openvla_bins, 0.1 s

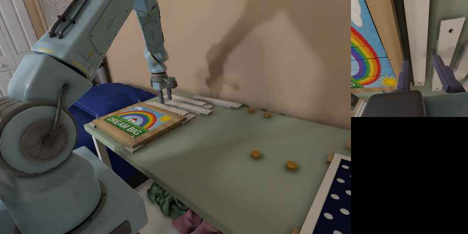R -56 -72 844, 10 90 42, 63 -38 68, 41. Base. Camera 341, -10 -90 -42

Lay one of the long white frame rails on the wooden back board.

129 132 129 128 131 130 146 128 128 128
